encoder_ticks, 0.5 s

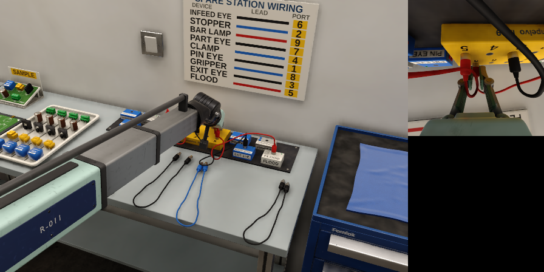R joints 5 83 173 173 17 -37 -20, 1014 -46 59, 74 11 -67, -12 99 3, 13. Torso joints 684. Base. Camera -130 -475 753, 79 33 -52, 39 -92 1
2105,2988,173,173,2238,1632,1819,13,684,0,0,2048

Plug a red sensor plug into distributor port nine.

2104,2986,173,173,2238,1634,1819,28,684,0,0,2048
